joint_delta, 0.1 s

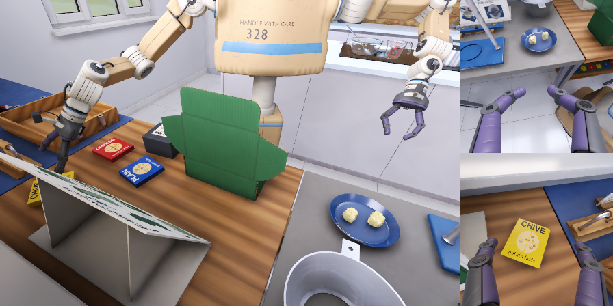R joints 10 46 12 78 -32 -62 158, 429 -686 895, 39 -54 -75, -73 -67 10, 126, tips 0 -74 146, 0 74 147. L joints 69 98 -104 123 -13 0 158, 343 388 942, 59 -41 -70, -57 -82 0, 36, tips 0 27 146, 0 -25 146. Torso joints 555. Base. Camera 937 -177 1319, -79 3 -61, 2 100 2

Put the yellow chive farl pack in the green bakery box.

R542438553464538456460500t500500500i500500500 L500501500501500500500501t500500499i500500500 B500500500
